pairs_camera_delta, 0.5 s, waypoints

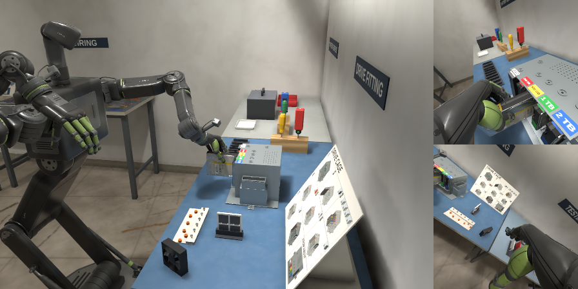R -356 3 826, 2 93 37, 98 6 -21, 96, tips 15 -12 123, 21 106 124, 4 106 125, -13 107 122, -28 104 102. L 28 55 1345, 45 85 26, -29 42 -86, 14, tips 17 -30 125, 27 -59 126, 4 -59 125, -12 -57 122, -28 -57 108. Base. Camera 676, -3 -93 -37

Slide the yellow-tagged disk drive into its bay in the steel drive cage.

R: position x=+1 y=+0 z=+0 rotation rx=-0.1 ry=+0.0 rz=+0.0 | L: position x=+24 y=+1 z=-8 rotation rx=+0.1 ry=+0.5 rz=-0.3 grip=-13 thumb thumb_x=+0 thumb_y=-34 thumb_z=-14 index index_x=-8 index_y=+23 index_z=-11 middle middle_x=+0 middle_y=+6 middle_z=-2 ring ring_x=+0 ring_y=+4 ring_z=-2 little little_x=+0 little_y=+0 little_z=+0 | base forward=+0 left=+0 turn_left=+0.0
